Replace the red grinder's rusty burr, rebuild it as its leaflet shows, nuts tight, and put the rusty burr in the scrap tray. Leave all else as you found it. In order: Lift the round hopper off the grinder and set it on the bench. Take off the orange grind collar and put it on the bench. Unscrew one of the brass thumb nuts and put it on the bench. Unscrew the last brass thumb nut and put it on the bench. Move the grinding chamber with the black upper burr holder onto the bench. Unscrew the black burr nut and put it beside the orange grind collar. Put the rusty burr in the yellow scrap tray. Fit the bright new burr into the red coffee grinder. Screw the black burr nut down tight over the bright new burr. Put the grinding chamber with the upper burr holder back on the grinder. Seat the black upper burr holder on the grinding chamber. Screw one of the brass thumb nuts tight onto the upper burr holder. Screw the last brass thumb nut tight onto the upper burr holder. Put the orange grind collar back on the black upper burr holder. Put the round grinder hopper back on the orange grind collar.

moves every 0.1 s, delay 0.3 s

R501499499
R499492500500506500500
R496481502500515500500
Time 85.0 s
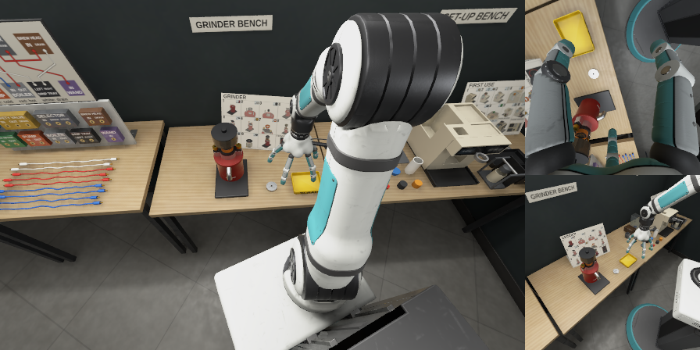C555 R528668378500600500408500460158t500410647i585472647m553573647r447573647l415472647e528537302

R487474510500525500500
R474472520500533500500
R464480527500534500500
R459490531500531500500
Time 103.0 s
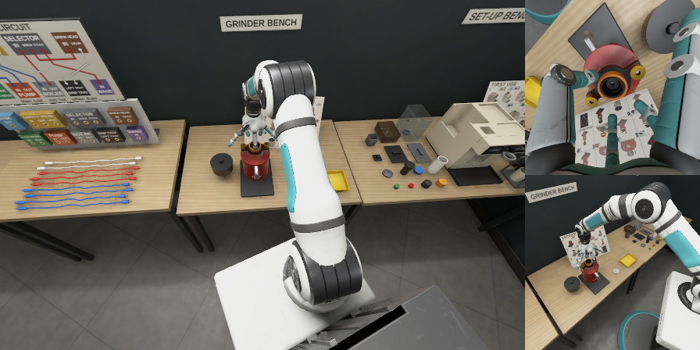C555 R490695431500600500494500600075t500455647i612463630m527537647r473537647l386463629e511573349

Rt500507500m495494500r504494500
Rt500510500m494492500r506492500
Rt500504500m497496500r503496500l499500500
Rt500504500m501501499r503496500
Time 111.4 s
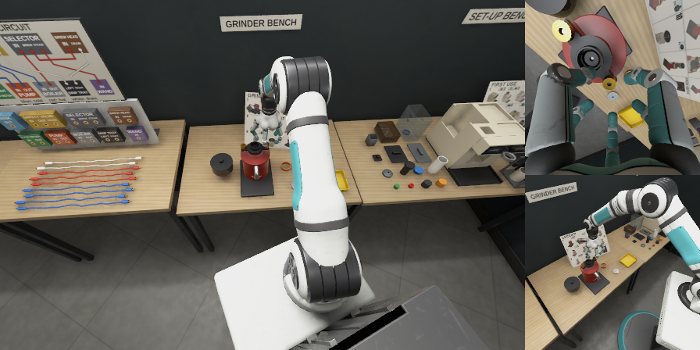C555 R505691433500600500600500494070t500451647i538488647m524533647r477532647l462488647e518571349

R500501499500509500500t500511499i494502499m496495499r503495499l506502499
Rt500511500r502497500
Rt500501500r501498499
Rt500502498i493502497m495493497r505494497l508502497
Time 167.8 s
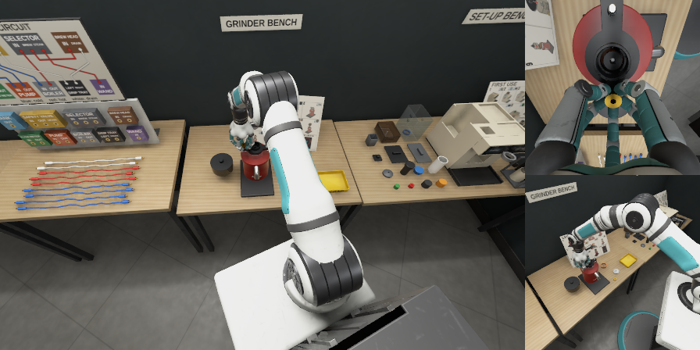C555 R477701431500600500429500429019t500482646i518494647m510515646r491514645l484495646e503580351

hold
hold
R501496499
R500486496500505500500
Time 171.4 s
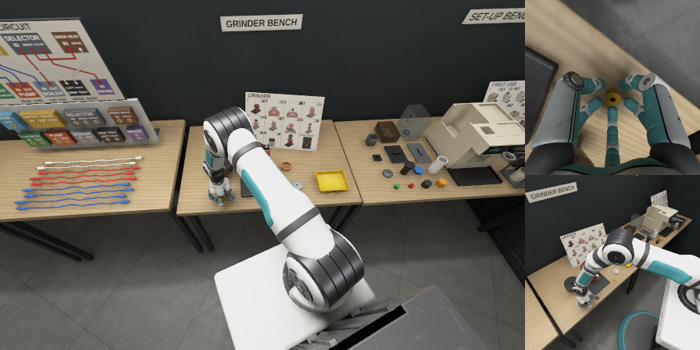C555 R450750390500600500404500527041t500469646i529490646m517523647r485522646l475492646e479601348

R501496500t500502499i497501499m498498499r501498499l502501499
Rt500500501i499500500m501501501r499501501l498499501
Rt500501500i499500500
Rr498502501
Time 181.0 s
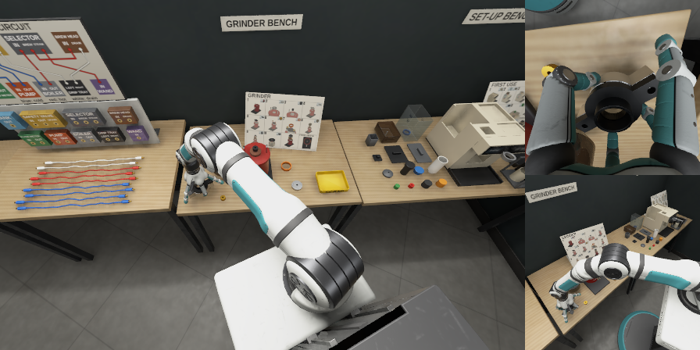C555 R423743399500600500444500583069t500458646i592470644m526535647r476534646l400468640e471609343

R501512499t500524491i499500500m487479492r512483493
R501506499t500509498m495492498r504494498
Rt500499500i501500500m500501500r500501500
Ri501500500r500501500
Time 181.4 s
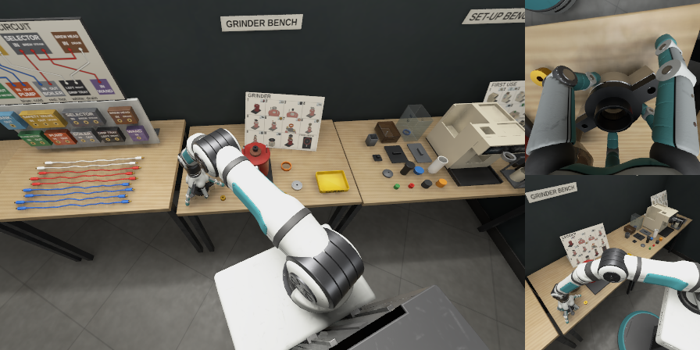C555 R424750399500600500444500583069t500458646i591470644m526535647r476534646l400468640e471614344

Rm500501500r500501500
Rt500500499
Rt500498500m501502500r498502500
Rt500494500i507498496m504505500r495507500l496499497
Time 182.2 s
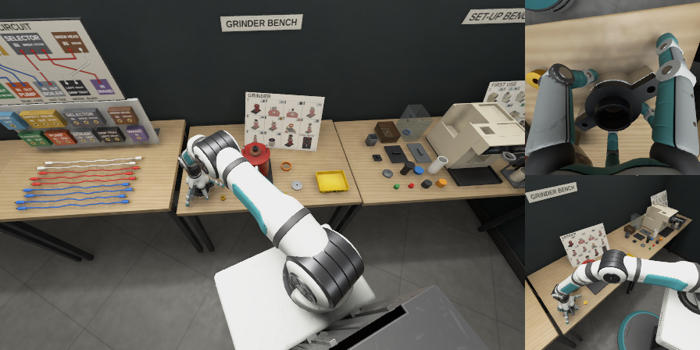C555 R423751399500600500444500583081t500451646i595469643m529540647r472539646l399467639e471616344

Ri506498495l497499497
Rl496499496
Ri502499498l497499497
Rl497499497
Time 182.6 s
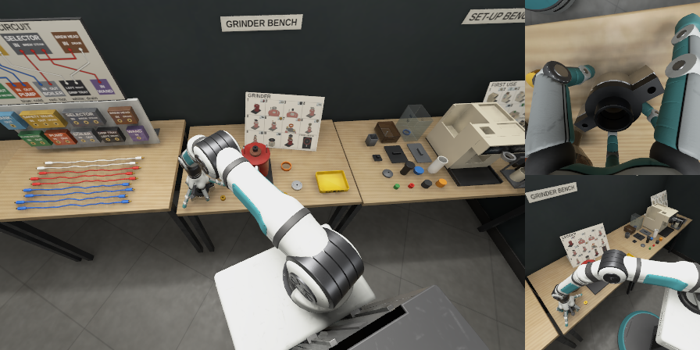C555 R424751399500600500444500583092t500446646i610465632m532544647r469543646l390464632e471616344

Rl496499496
R501491500i501500499l497499497
R501478500
R501463500500505500500
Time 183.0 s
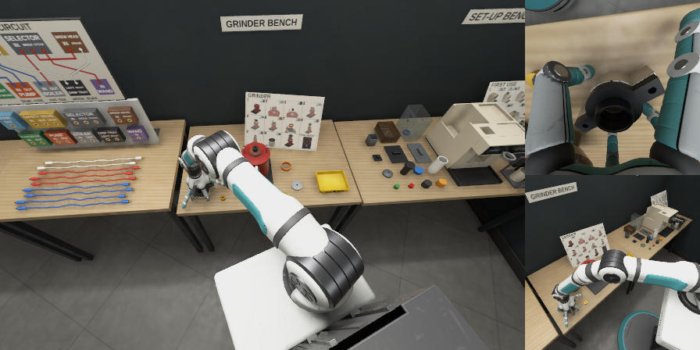C555 R424751399500600500444500583092t500446646i612464630m532544647r469543646l389464631e471616344

R502450499500515500500
R504444501500527500500t500503501m498497500r502497501l498499498
R507445503500539500500t500507501m496494500r504495501
R512449505499547500500t500510500m494492500r506492500
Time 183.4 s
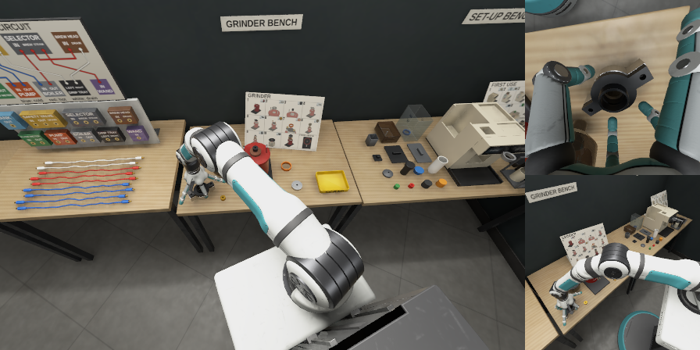C555 R424740399500600500450500586092t500446646i613464629m532544647r469543646l389464631e472608343

R516453507499549500500t500511500m493491500r506491500
R520457509500549500500t500511500m493491500r507490500
R524461511500549500500t500511500m493490500r507490500
R529466513499549500500t500511500m493490500r507491500
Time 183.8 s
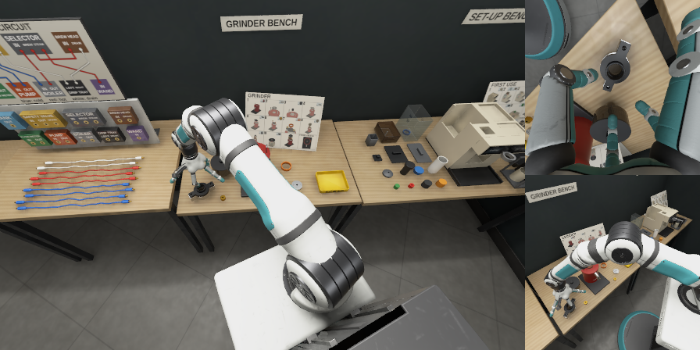C555 R427717401500600500508500600077t500454647i613464629m528538647r473537647l388463630e476590341

R534471516499549500500t500511500m493490500r506491500
R538475518500548500500t500506500m497495500r503495500
R543479520500548499500t500502499r501498499
R547484522500549499500t500506498i498500502m496495498r504495498l501500500
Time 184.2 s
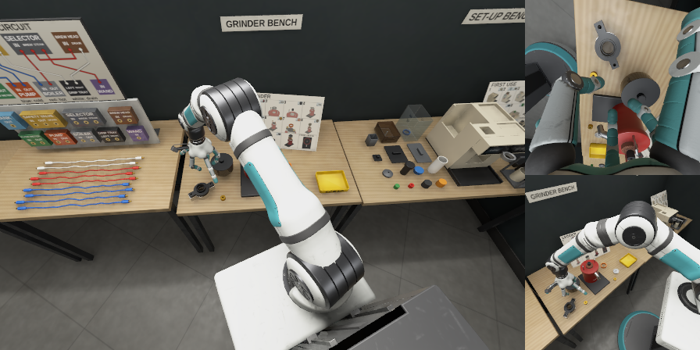C555 R438701406500600500573500568048t500468647i613464629m519527647r481526647l388463630e484578340

R550488524500548500500t500501500i500499500m498498500r501499500l500500499
R553492525500547500500t500504499i499500501m497496499r503497499l500500499
R555495525500545500500t500498501i500500499m500501501r500501501
R554498525500543499500m501501500l498499498
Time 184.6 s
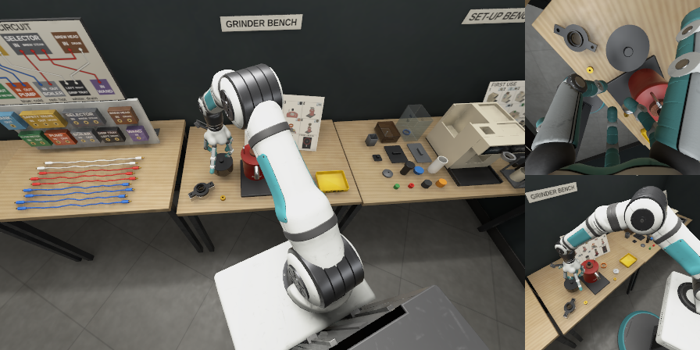C555 R457693415500600500600500501035t500475646i612463629m515521646r485521646l389464631e494571341

R552501525500540499500i501500499l498499498
R543505521500537500500
R529510513500534500500
R515510506501524499500
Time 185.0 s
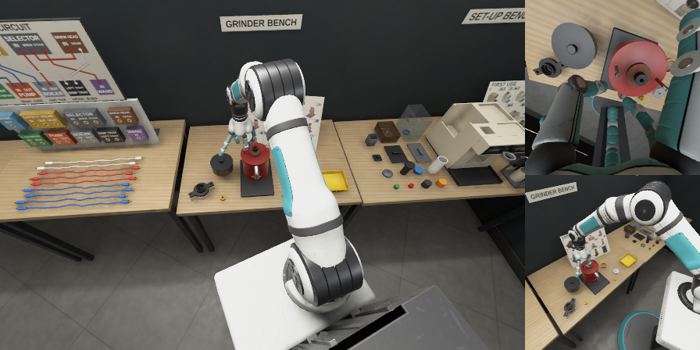C555 R480692426500600500579500438035t500474646i612463629m515521647r485521647l392465634e504571346

R506504502501511499500
hold
hold
hold
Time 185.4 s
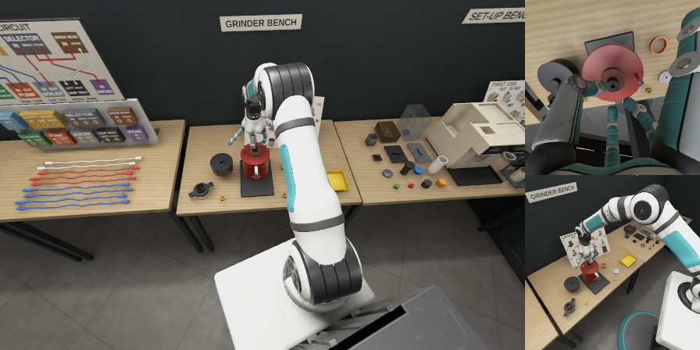C555 R490696431500600500546500411036t500474647i613463629m515521646r485521647l392465634e510575350

hold
R500511499
R500522499
R500525499
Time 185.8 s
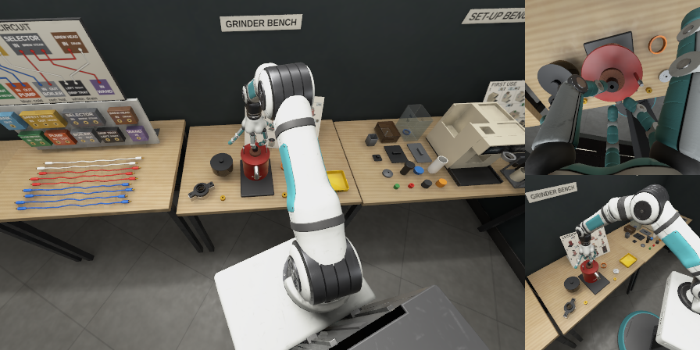C555 R491696432500600500546500411036t500474647i613463629m515521646r485521647l392465634e510575350

R500520499t500502500m499499500r501498500l495499495
R501512498t500505500m497496500r503495500
R501504499t500509500m495493500
Rt500505500m494492500r503495500
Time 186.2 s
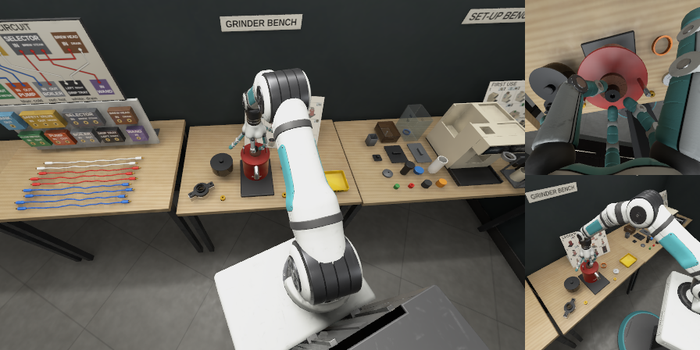C555 R490705431500600500546500411036t500474647i613463629m515521646r485521647l392465634e510579352

Rt500505500m497496500r503495500
Rt500502499m499499499r501499499
Rt500505497i498501502m498497497r502497497l497499497
Rt500508495i494502505m496495496r504495496l500500499
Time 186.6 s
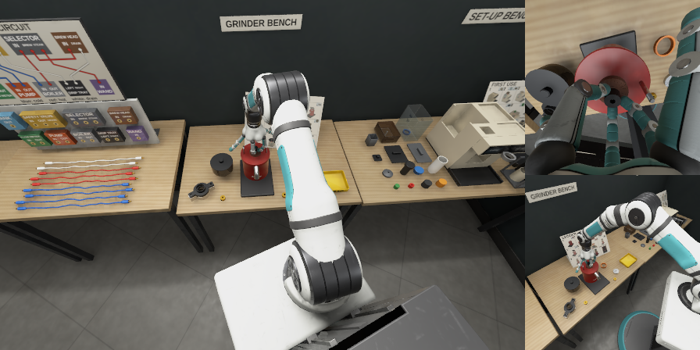C555 R490707432500600500546500411023t500481647i613463629m511515647r488516647l392465633e509581353

Ri494502505l503501503
Rt500507497i494502505m496495497l505501504
Ri494502505l504501503
Ri494502505l504501503
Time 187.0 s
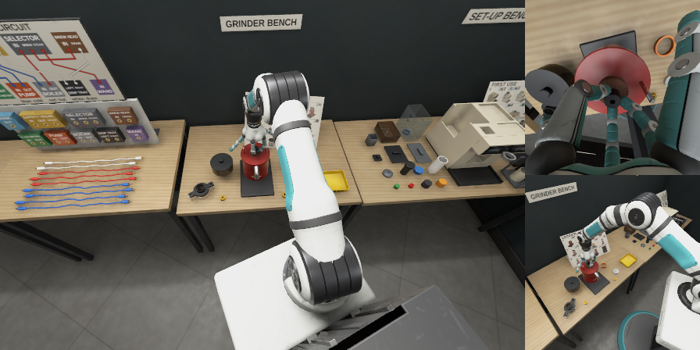C555 R490707431500600500546500411021t500483646i609464632m511515646r489515646l394465635e509581353

Ri494502504l503501502
R501499499500496500500t500508495i494502504m495493496r505494496
R501499499500490500500t500509495i493502504
R501498499500478500500i493502504l503501502
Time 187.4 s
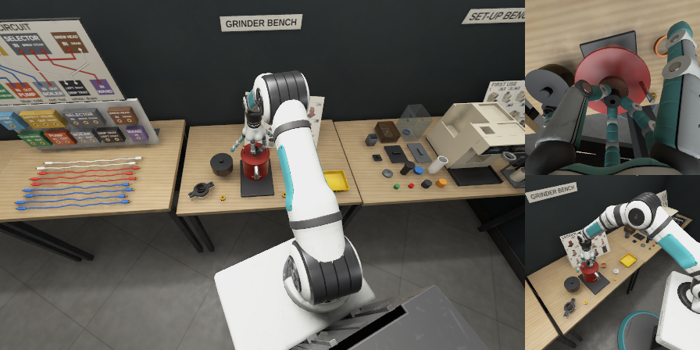C555 R490707431500600500546500411021t500483646i602467638m511515646r489515646l398467639e509581353

R501498499500462500500i493502504
R501498499500452500500t500510495i494502503m495492496r506493496l503501502
R501498499500449500500t500511494m494491495r507492495
R501498499500449500500t500513493m493490494r508491494
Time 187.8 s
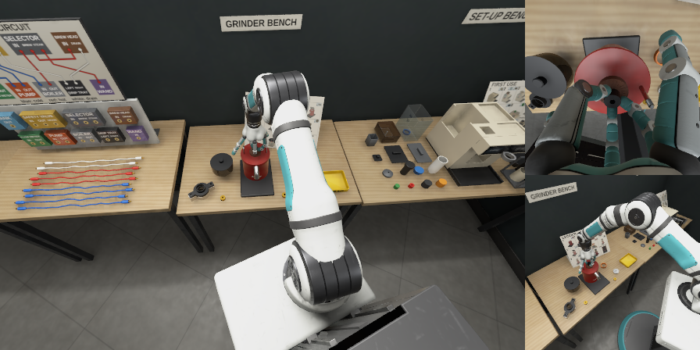C555 R490707431500600500566500425020t500483646i594469642m510515646r489515646l401468640e510581353

R501498499500449500500
R501498499500449500500
R501498499500448501500
R501498499500448501500
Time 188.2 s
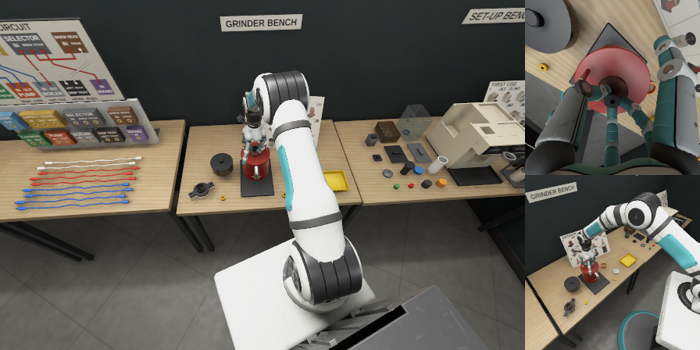C555 R490707431500600500600500492020t500483646i590471645m510515646r489514646l403468642e509581353

R501498499500449500500
R501498499500449500500
R501498499500448500500
R501498499500448500500
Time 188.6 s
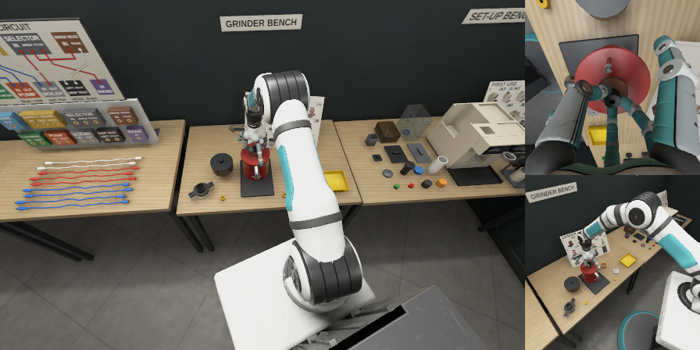C555 R490707431500600500577500564020t500483646i590471645m510515646r489514646l403468642e510581353

R501498499500449500500
R501498499500449500500
R501498499500449500500
R501498499500449500500
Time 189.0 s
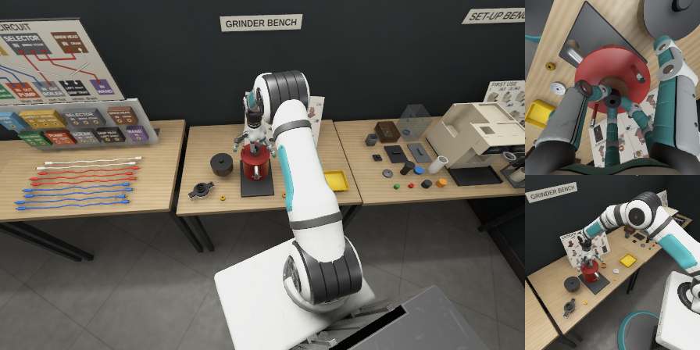C555 R490707431500600500509500600020t500483646i590471645m510515646r489514646l403468642e510581353

R501498499500448500500
R500498499500448500500
R500498499500449500500
R500498499500449500500m494489493r509492494
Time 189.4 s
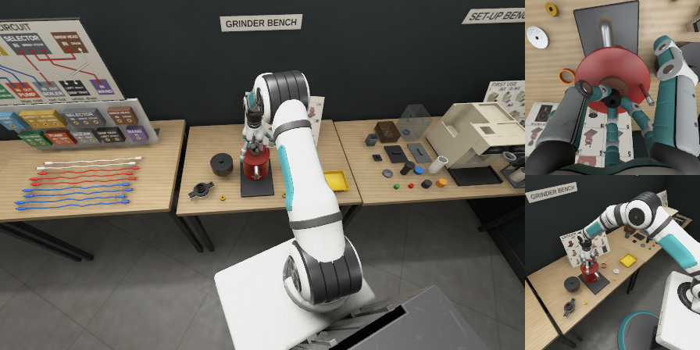C555 R490707431500600500437500578020t500483646i590471645m510515646r489514646l403468642e510581353

R501498499500448500500
R501498499500448500500
R500498499500449500500
R500498499500449500500
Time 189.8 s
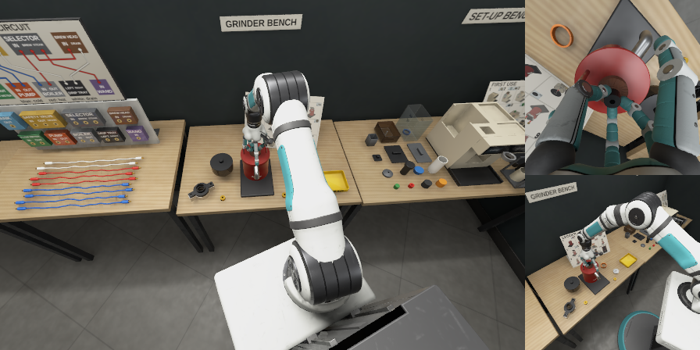C555 R490707431500600500401500512019t500483646i590471645m510514646r489514646l403468642e510581353

R501498499500455500500
R501498499500474500500
hold
Rt500510495i499500501m494492495r506494496
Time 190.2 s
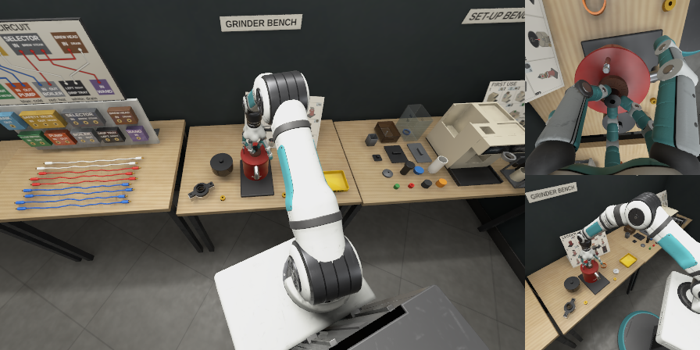C555 R490707431500600500420500439019t500483646i590471645m511514646r489515646l403468642e509581353

Rt500509496m495493496r505495497
hold
Rt500508496m495494496r505496497
R500499499500499501500t500504498m498497498r502498499
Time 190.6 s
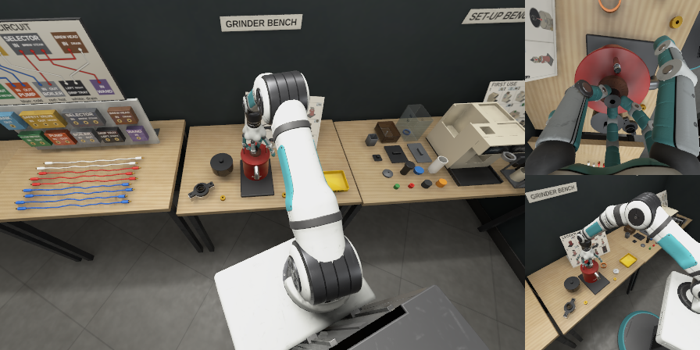C555 R490707431501600500430500429020t500483646i590471645m511514646r489515646l403468642e509581353

R500499499500498501500t500500499m500499500r500500499
R501499499500501500500t500499500i501500500m500500499r500501500
R501499499500508500500m500501500r500501500
R500499499500523500500t500499500m501501500r500501500
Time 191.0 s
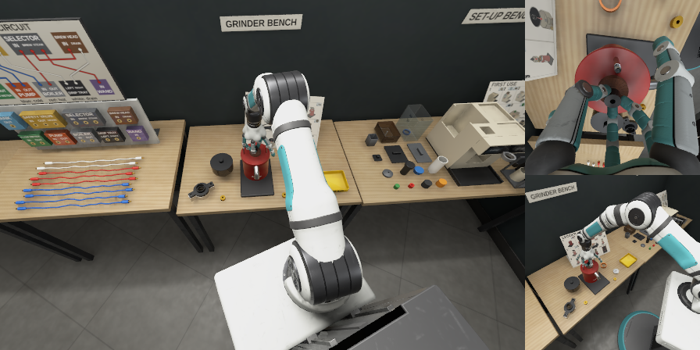C555 R490707431500600500430500428021t500482647i589471646m511515646r489515646l403468642e509581353

R501499499500540500500t500498500m501502500r499502500
R501499499500549500500t500494500i504499498m503505500r497504500l497499498
R501499499500551500500t500493499i510497494l491497494
R500499499500551500500t500496500i517494488m502503500l491497493
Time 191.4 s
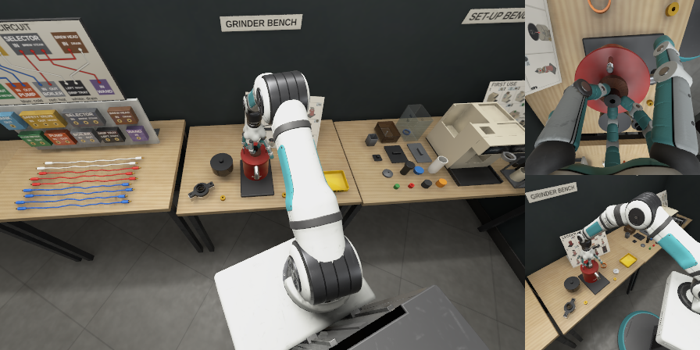C555 R490707431500600500415500447024t500480647i590471646m512516647r488516646l403468642e510581353

R501499499500551500500i515495489l492498494
R501499499500552500500i512496490r499501500l492498493
R501499499500552500500i507498494l493498494
R500499500500551500500i505499496
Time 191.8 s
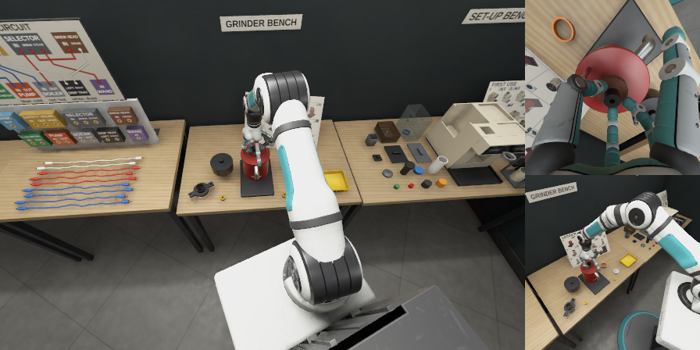C555 R490707431500600500402500521035t500474646i602467638m515520646r486520646l396466636e510581353

R500500500500551500500i503499498m500504501
R500499500500551500500m500501501
R501498499500551500500t500501500
R501499499500551500500t500504498i499500501m498497499r502497499l501500500
